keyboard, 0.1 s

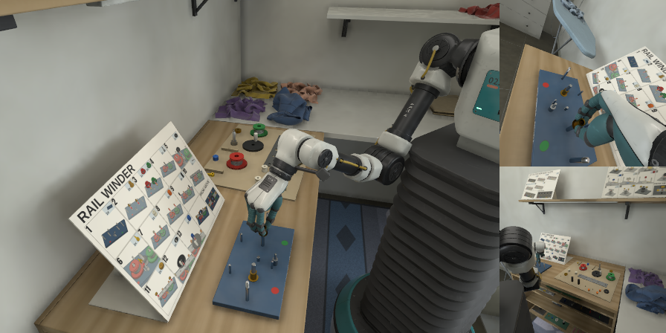R 39 561 589, -5 100 -4, -74 -7 -67, 7, tips 15 36 124, 24 58 126, 6 58 125, -10 42 56, -22 41 51. Base. Camera 642, 0 54 84, 100 0 0

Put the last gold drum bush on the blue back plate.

> x7
